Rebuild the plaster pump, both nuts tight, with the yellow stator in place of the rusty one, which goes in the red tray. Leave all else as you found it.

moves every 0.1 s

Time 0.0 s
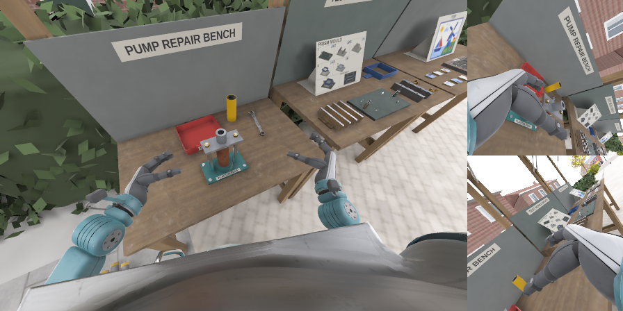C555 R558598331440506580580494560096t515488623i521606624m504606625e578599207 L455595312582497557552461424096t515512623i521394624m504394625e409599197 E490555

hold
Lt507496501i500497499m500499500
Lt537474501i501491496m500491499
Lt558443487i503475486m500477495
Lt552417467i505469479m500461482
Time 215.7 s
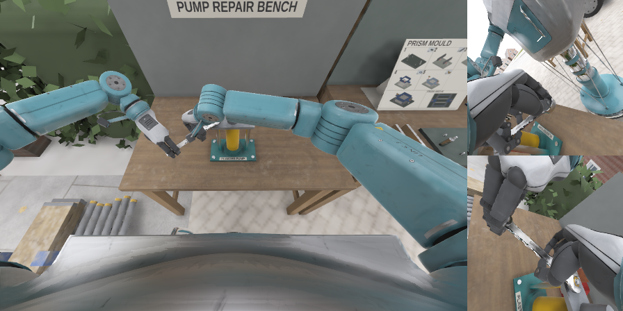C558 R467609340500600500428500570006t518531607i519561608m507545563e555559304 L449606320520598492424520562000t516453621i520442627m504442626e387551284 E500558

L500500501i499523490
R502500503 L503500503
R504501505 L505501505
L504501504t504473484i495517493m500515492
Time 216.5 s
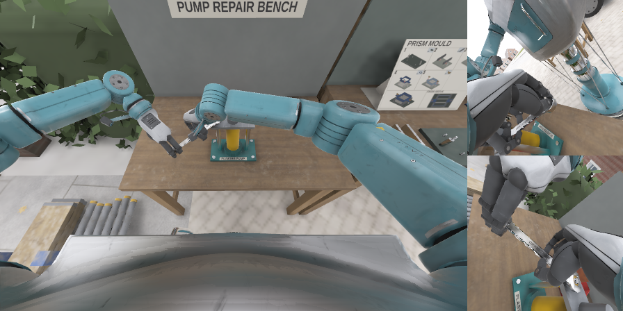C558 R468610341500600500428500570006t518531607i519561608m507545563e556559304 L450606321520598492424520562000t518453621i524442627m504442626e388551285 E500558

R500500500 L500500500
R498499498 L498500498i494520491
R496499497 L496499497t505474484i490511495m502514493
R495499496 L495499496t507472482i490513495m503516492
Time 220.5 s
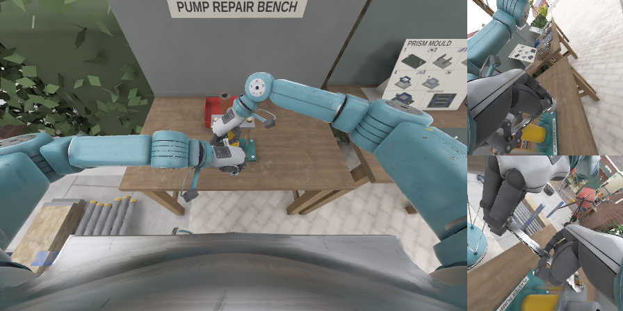C558 R494609330499600500404499473006t518532606i519561608m507545563e577558303 L502605304515598513408518466000t517452621i520441627m504442626e400565288 E500558

R499502506500500499500e495496502 L499501506
R498501507 L497502506501499499500
R497501507 L496502506
R496501507 L496502507
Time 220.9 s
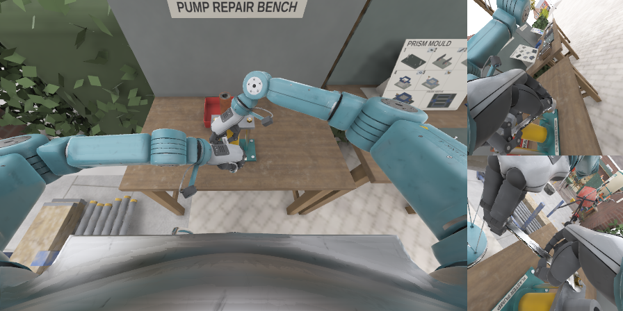C558 R493610332500600500404500473006t518532606i519561608m507545563e575557303 L501606307516598514408520466000t517452621i520441627m504442626e398565288 E500558

R496501507 L496502507
R496500507 L496501507
R497500506 L497500506
R497500505 L497500505
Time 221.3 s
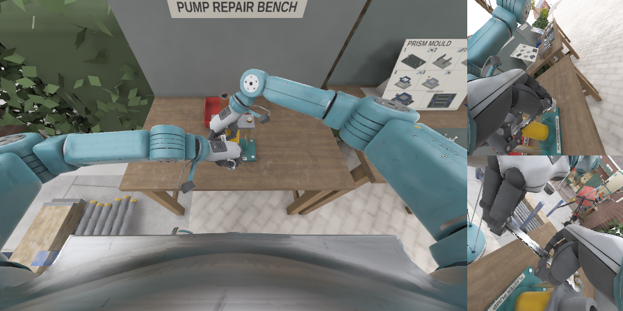C558 R491610335500600500404500473006t518532606i519561608m507545563e572557304 L500607309516598514408520466000t517452621i520441627m504442626e397564287 E500558

R497500505 L497500505
hold
hold
hold
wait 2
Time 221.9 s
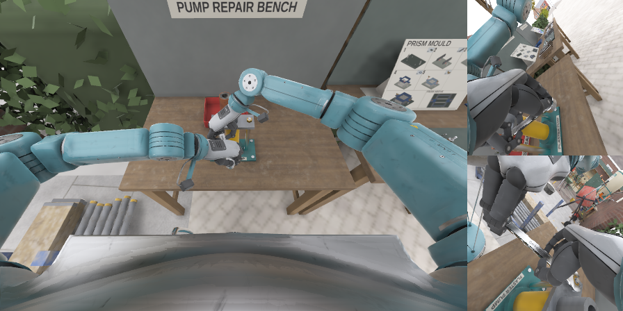C558 R491610336500600500404500473006t518532606i519561608m507545563e570557304 L499607310516598514408520466000t518452621i520441627m504442626e397564287 E500558

R496498500500504500500 L491500499500504500500
R493498500500508500500 L483499497500509500500
R491498500500510500500 L478499497500511500500t506471481
R491499500500511500500 L477501497500512501500
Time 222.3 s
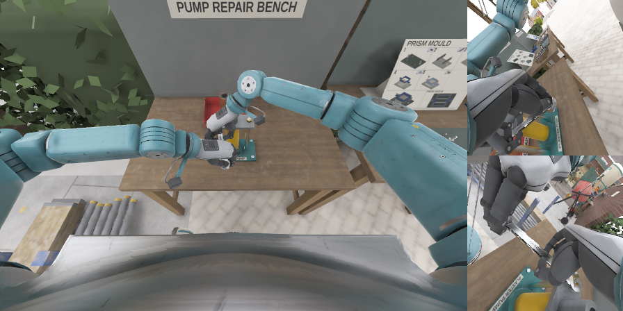C558 R488610335500600500402500482006t518532606i519561609m507545563e571557304 L494606309518598512405520476000t518452621i520441627m504442626e391559285 E500558

R492499500500511500500 L477501498500512501500
R492499501500511500500 L477501500500511501500
R492499501500511500500 L476501501500511500500
R493499501500510500500 L477500502500510500500
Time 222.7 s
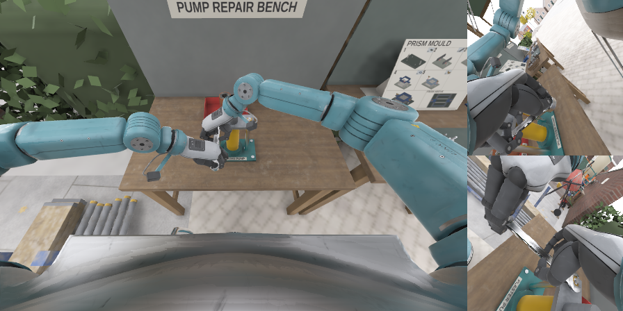C558 R485610335500600500400500497006t518532606i519562609m507545563e571557304 L486606308520598509402520494000t518451620i520440627m504442626e385551282 E500558

R496499502500507500500 L484500502500506501500
L492501502500502501500
Lt506473483i499526489m500518491
L497501502
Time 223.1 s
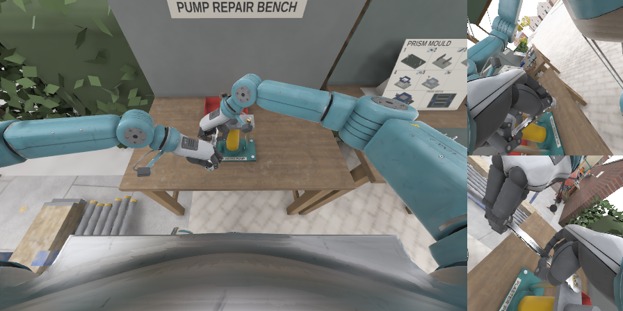C558 R483610335500600500400500503006t518532606i519562609m507545563e571556304 L482606308520598507402520500000t518451620i521440627m503442626e384550281 E500558

L496501502m502516492
R500500502500502500500 L493501502500502501500i497524489m505512494
R498500502500504500500e501496501 L490501501500504501500e496495497
R497499502500506500500 L488501502500504500500t504474483i497525489m502517491e496496496
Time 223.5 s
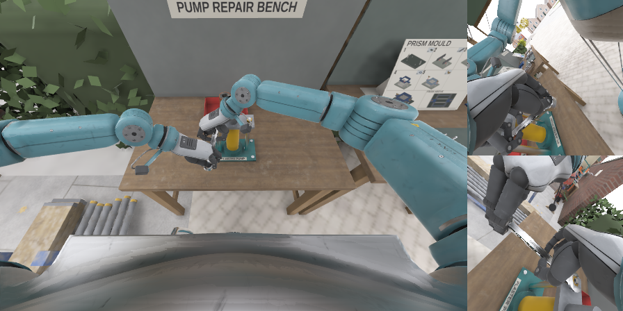C558 R483610335500600500400500506006t518532606i519562609m507545563e571556305 L481606308520598507402520503000t518450620i519439627m503441627e383549281 E500558

R497499502500506500500 L488501503500504500500t504475484i500529487e496497496
hold
Rt501505497i501491495 Li499528488
Li496526489m503517492
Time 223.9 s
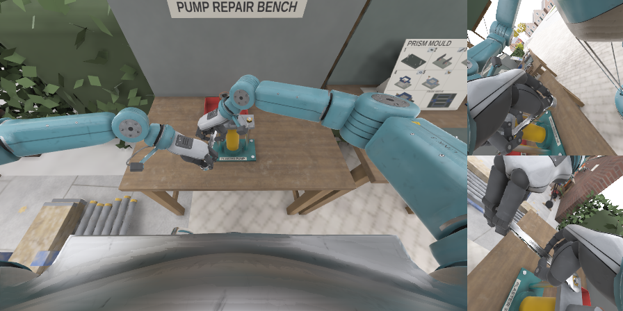C558 R482610335500600500401500511006t519532606i519562609m507545563e570555305 L479606308521598506402520507000t519450620i522439627m502441627e383549280 E500558

hold
R500500502500501500500 L495501501500500501500
R498499502500504500500 L490501501500504501500
R496499502500507500500 L485501502500507500500t501475484i495525489m502518490
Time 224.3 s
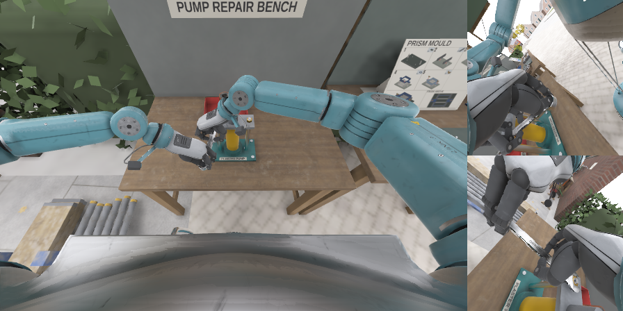C558 R481610335500600500401500514006t519532606i518562608m507545563e570555305 L477606309521598506403520510000t520450620i525439627m503441627e382548279 E500558

L487501502500506500500
hold
R501499501 Li500529487
hold
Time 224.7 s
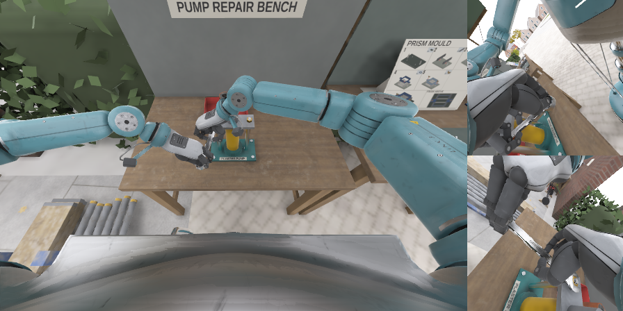C558 R480610335500600500401500517006t519532606i518562608m507545563e570555305 L475606309521598504403520515000t518450620i520439627m502441627e382549279 E500558

R501499501500501500500 L496500503
R498499502500505500500 L490501503500503501500t503476485i498527488
R496499502500508500500t499505498 L485501504500506501500
R497500502500506500500 L487501504500505500500
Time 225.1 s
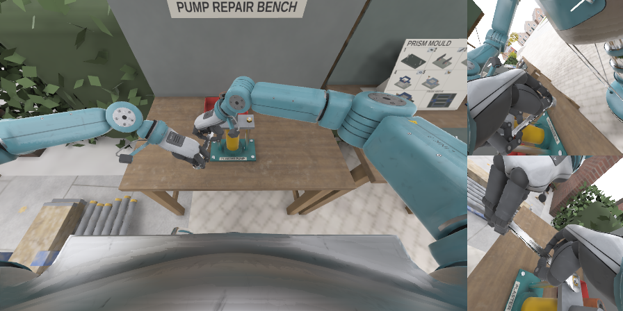C558 R479610335500600500403500524006t519532606i518562608m507545563e569555305 L472606309521598503404520520000t519450620i522439627m502441627e381549278 E500558

hold
hold
hold
R498500502500504500500 L490501504500503501500t501476485
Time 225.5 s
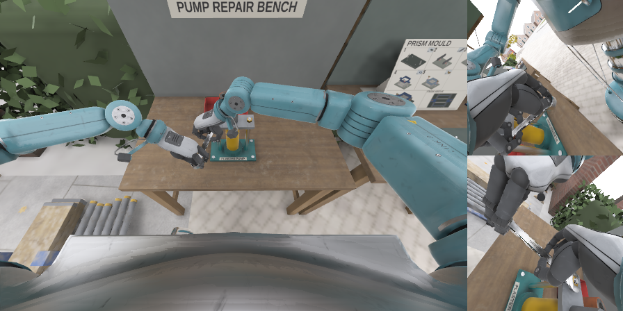C558 R478610335500600500403500525006t519532606i518562608m507545563e569555305 L472606310521598503404520522000t519450620i522439627m502441627e381549278 E500558

R496499503500508500500 L484501506500507500500
R497499503 L486500505500506500500
R499500502500503500500
L497501502
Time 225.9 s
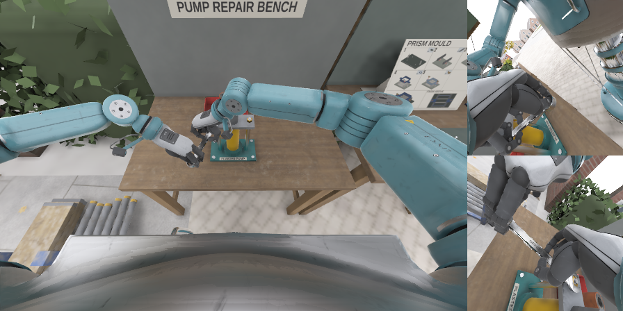C558 R477610336500600500405500532006t519532606i518562608m507545563e567555305 L468606311521598501406520528000t518450620i522439627m502441627e381550278 E500558

hold
L496501502
R499500502499504500500 L490501505500503500500
R497499503499507500500 L485501507500507500500
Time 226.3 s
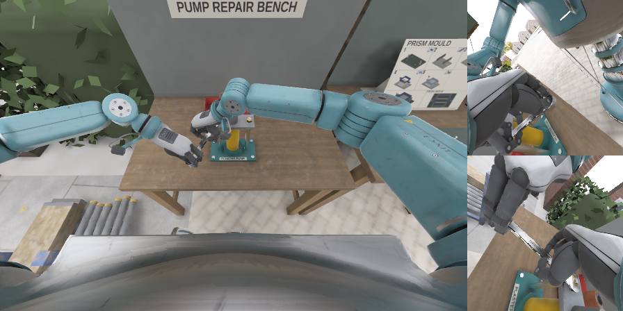C558 R476610336500600500406500535006t518532606i518562608m507545563e567555305 L466606311522598500407521532000t518450620i522439627m502441627e381550278 E500558

R497500503500506500500 L487501506t501477486
L493501504501502501500
hold
hold
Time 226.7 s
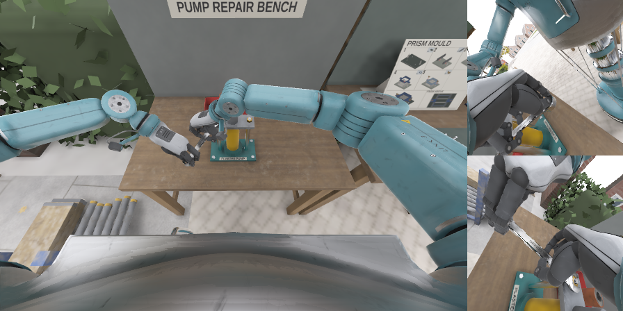C558 R475610336500600500408500538006t518532606i518562608m507545563e566555305 L465606312521598500409520535000t518450620i522439627m502441627e381550278 E500558

R500500502500503500500 L494501504500501500500
R499499503500505500500 L491500506500503500500
R498499503500505500500 L490501507500504500500
R498500503499505500500 L490501507500504500500t500477486m503519489
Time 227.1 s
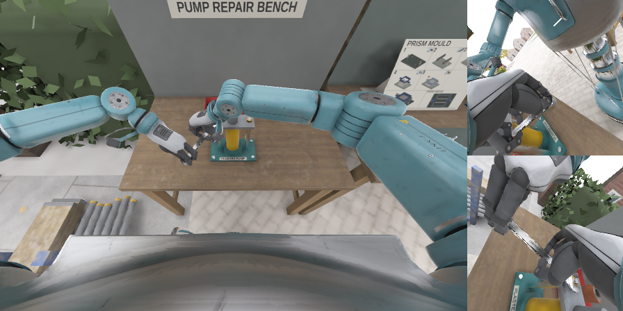C558 R474610337500600500410500543006t518532606i518562608m507545563e565555306 L462606313522598498411521540000t518450620i522439627m502441627e382550279 E500558

R499500502500504500500 L492501505
R501499502500502500500 L495500504501501501500
Lm505517490
hold
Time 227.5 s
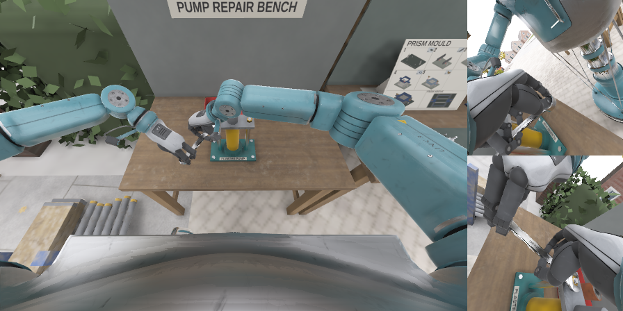C558 R474610337500600500411500546006t518532606i518562608m507545563e564555305 L462606313521598498412520542000t518450620i522439627m501441626e382550279 E500558

R501500502500501500500 L496501504
R499500503500504500500e499497501 L492501507500503500500t500477486m504519489
R497500504500507500500e497497501 L487501509500506500500
L489501508
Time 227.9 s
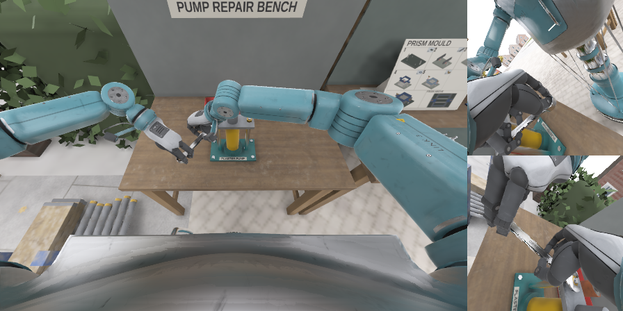C558 R473610338500600500414500551006t518532606i518562608m507545563e563554306 L459606315521598496414520547000t518450620i522440627m499442626e383550280 E500558

L494501506501501500500m506517490
hold
L497500504t499478486m504519489
R501499502500501500500 L496500504500500501500m497522487
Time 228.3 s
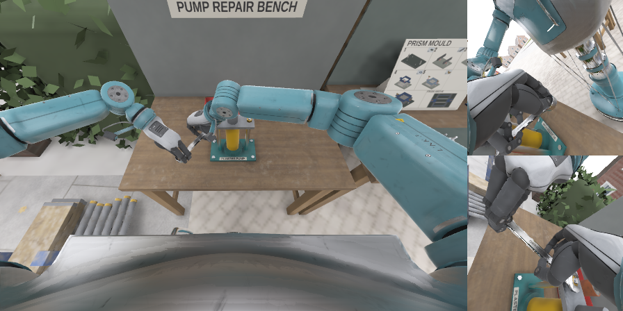C558 R473610338500600500414500551006t518532606i518562608m507545563e563554306 L459606315521598497415520548000t518450620i522439627m505441627e383550280 E500558

R499499503500504500500 L491501506500503501500
R497500504500507500500 L488501510501506500500t500478487m501520488
R498500504500506500500 L490501509
L494500506
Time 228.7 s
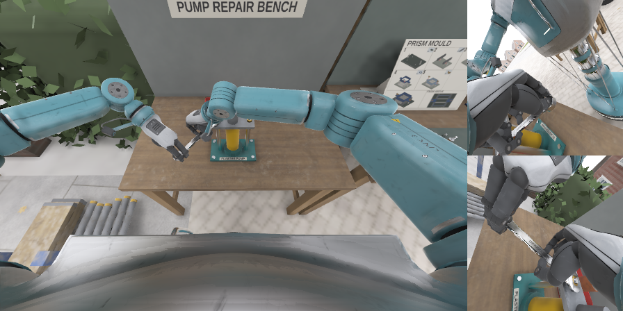C558 R471610339500600500418500557006t518532606i518562608m507545563e561554306 L456606317521598495418520553000t517450620i522439627m505441626e385551282 E500558

hold
L497501504500500501500
L497501504
hold
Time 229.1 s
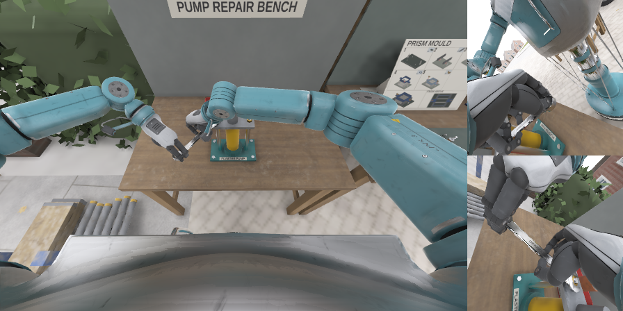C558 R471610339500600500418500557006t518532606i518562608m507545563e561555306 L456606317521598495418520553000t518450620i522440627m505441626e385551282 E500558

L497501505
R500500503499504500500 L492501508501503500500e503496504
R498500504499507500500 L488501511501506500500
R498500504 L490500510
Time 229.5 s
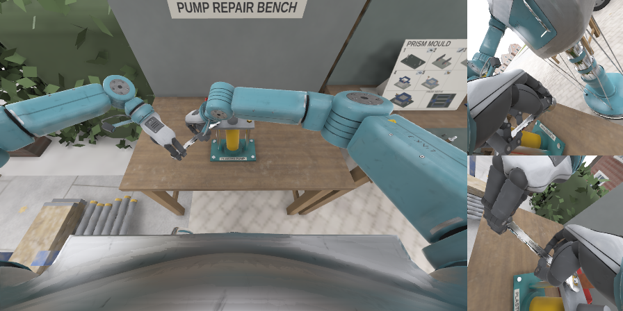C558 R470610340500600500421500562006t518532606i518562608m507545563e560555306 L454606319520598494421520558000t518450620i522439627m505441626e386550283 E500558

R500500503500502500500 L494501507500501500500
hold
Rt498505498
R502500501500501500500 L497500505501500500500
R500500503500504500500 L493500509501503500500
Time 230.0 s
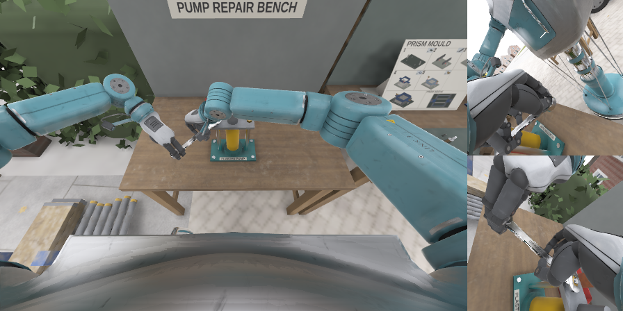C558 R470610340500600500422500562006t518532606i518562608m507545563e559555306 L453606319521598493422520559000t518450620i522439627m505441626e387550284 E500558

R498500505500507500500 L489501512501506500500
R499500504500506500500 L491501511
hold
hold
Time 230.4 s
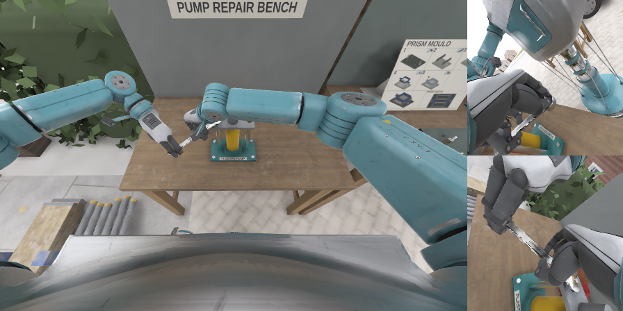C558 R469610341500600500426500568006t517532606i518562608m507545563e557555306 L451606321520598492426520564000t518450620i522439627m505441626e388550286 E500558

hold
R500500503500503501500 L493500509501503500500
R499500505500506500500 L490500513501506500500
R500500504 L491501512m500521487
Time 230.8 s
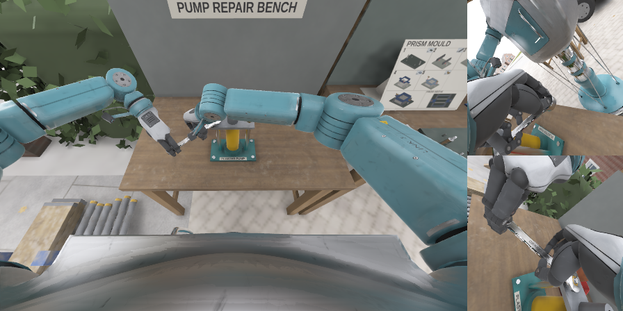C558 R468610342500600500430500571006t517532606i518562608m507545563e556555305 L449606323520598491430520568000t518450620i522439627m505441626e390550287 E500558

L495500508501501501500
hold
L498500505
L498501505500499500500
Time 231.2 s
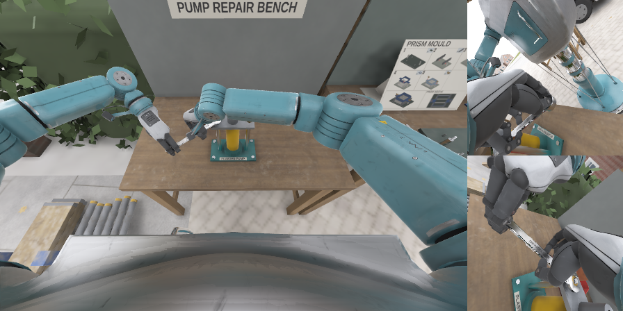C558 R468610342500600500430500571006t517532606i518562609m507545563e555555305 L449606323519598491430520569000t518450620i522439627m505441626e391550288 E500558

L501500502500497500500
R503500500500499501500 L503500499501495500500t500479488
R504500500500498501500 L505500497501494500500
L507500497500494500500
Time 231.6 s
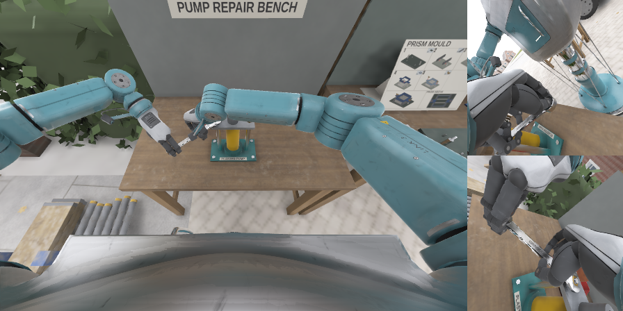C558 R468610341500600500429500570006t517532606i518561608m507545563e557556305 L450607322519598493426519564000t517452621i522441627m505442626e389550286 E500558

R503499500500499500500 L505500498t501476486i497524489m500520488
L503500500500498499500
Li497522491m500519489
Li494519492
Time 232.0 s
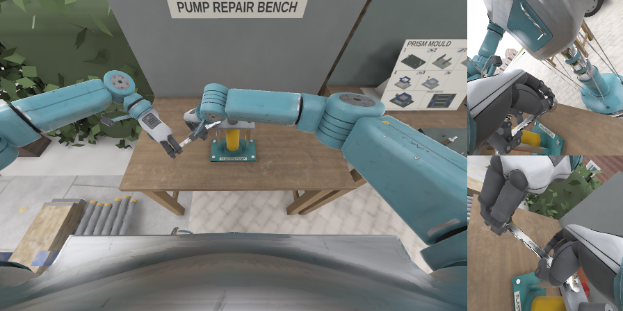C558 R469610341500600500428500569006t517532607i518561608m507545563e557555305 L451607321520598493425520562000t519453622i529443626m505443625e388551285 E500558

Rt500505497 Li492516493
R499499498 L498500498
R497499496 L496500496t502474485i494520492
R496499496 L497500497i497522490
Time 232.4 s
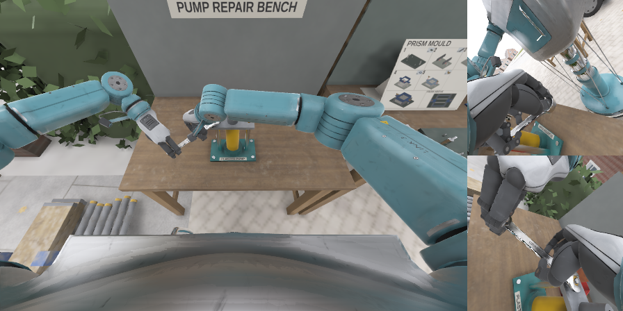C558 R468610340500600500428500570006t517532606i518561608m507545563e556556305 L449607320520598493425520563000t516453621i523442627m504443626e387550284 E500558

hold
hold
Li503527488m501518490
hold
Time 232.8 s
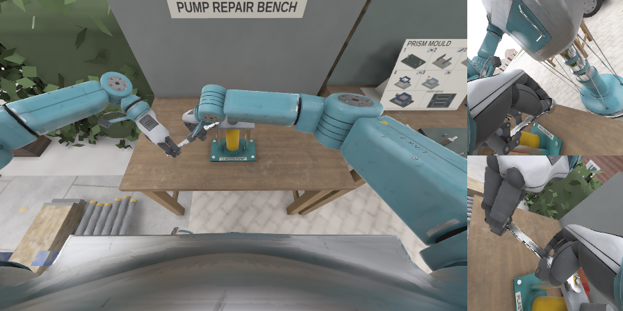C558 R468610340500600500428500570006t517532606i518561608m507545563e556556305 L449607320520598493425520563000t515454622i518443626m502443625e387550284 E500558

L500499500t505473484i502526488m501516491
R500499498500499500500 L501499499500498500500i500523490m503513493
R500499498500498500500 L501500498i499521490m504511494
L501500498500498500500t503472484i498520491
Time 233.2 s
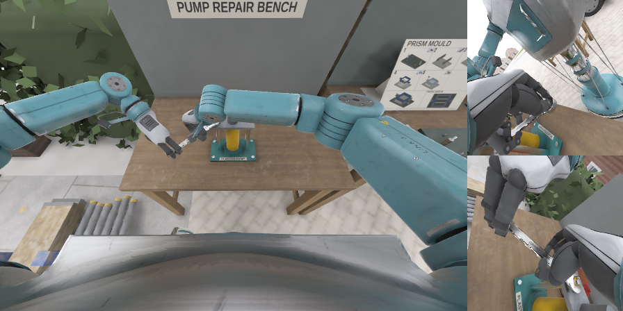C558 R468610339500600500427500568006t517532606i518561608m507545563e556556305 L450606319520598493424520562000t517454622i519443626m501443625e386550283 E500558

R500500501500500500500 L499500501500499500500i499522490m504513493
R499500501500502500500 L498500503501501500500t503472484i501524489m503514493
R498500501500503500500t501505497 L497500504500502500500
R499499501500503500500 L497500503500502500500t502472483i499522490m501516491
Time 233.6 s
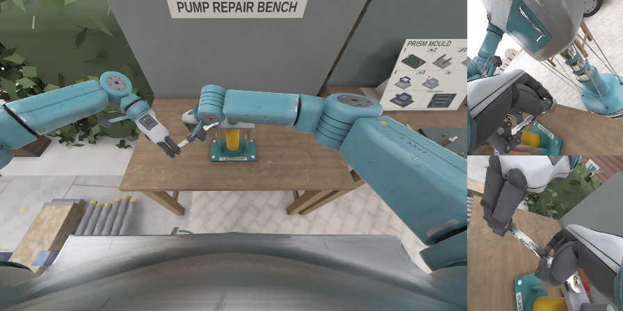C558 R467610340500600500429500571006t517532606i518561608m507545563e556556305 L449606320520598493425520563000t517454622i522443626m503443625e387550284 E500558

R500499500500500500500 L499500500i498521490
L501500499500499500500i499522490m503514492
R500499500500499500500 L502500500500498500500i501525488m505512494
R500499500500499500500 Lt503473484i500523490
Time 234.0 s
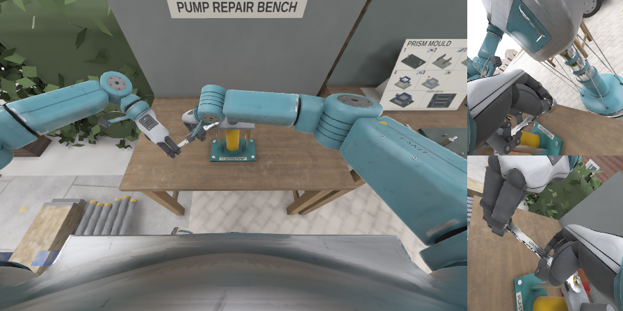C558 R467610340500600500429500570006t517532606i518561608m507545563e556556305 L449606320520598493425520563000t517454622i522443626m504443625e387551284 E500558

Li498522490m502516491
Li498521491m501517491
Lt501475486i497518493
R499500500500501500500 L498500500500501501500t500474485i495515494m497520489
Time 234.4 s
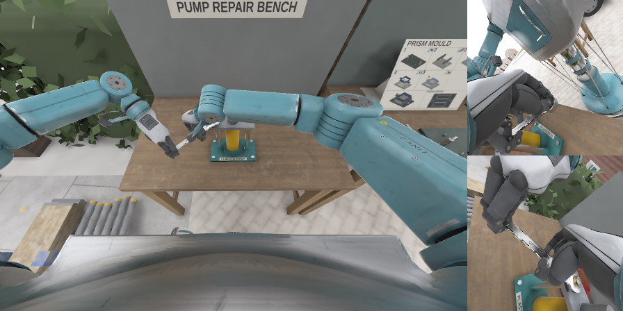C558 R467610340500600500428500570006t518532606i518561608m507545563e556556305 L449606320520598493425520563000t519454622i523443627m509443625e387550284 E500558

R499500501500502500500 L496500501500502501500t500472483i496518492m496521487
R498499501500503500500 L496500502500502500500t501471483i497520491m497520488
L497501503500502500500m500517490
R500499500500499500500 L500500500500499500500i498521491m501516492
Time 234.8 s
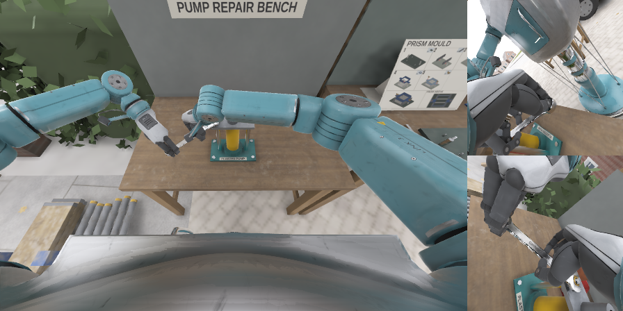C558 R467610340500600500430500572006t517532606i518561608m507545563e555556305 L448607320520598492427520565000t516454622i517442626m503443625e388551285 E500558

R501500499500496500500 L504500498500496500500t504472483i501526488m501515492
R502499498500495500500 L506500497501494500500
R502499498500496500500 L506500496500494500500i500524489m501516491
R501499499500499500500 L502500499500498500500i497520491m502514493
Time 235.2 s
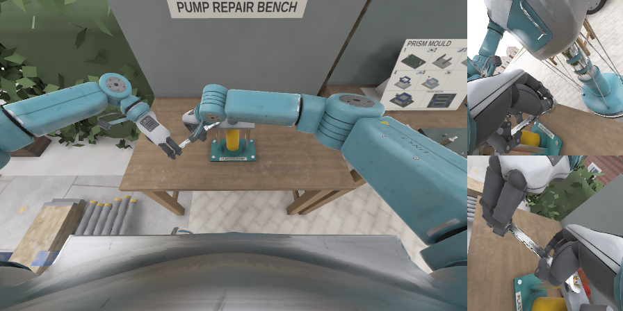C558 R468610339500600500426500568006t517532606i518561608m507545563e557556305 L450606319520598494423520560000t518454622i524443626m504443626e386551283 E500558

R499500501500502500500 L497500502500502500500i496518492e502497504
R498500502500503500500 L496500503500503500500t502475486i498517493m500515492
Lt504472483i501525488
Lt504471483i499523490
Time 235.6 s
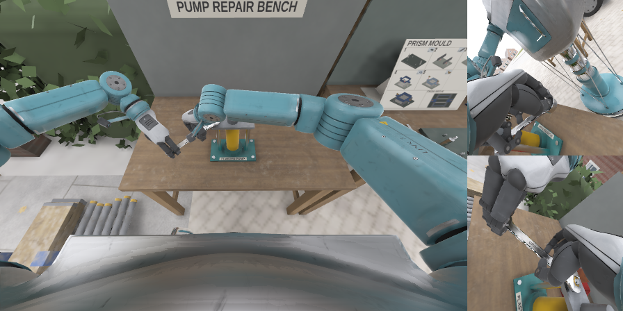C558 R467609340500600500428500570006t517532606i518561608m507545563e556556305 L449606320520598493425520563000t517454622i523443626m505443626e386550284 E500558

Lt503471482i497520491m500516491
R500500500 L500500500t502475486i497517493m500515492
R503500503 L502501502t502477488i497515494m501513494
R505500505 L505501505t503474485i498519492m503511495
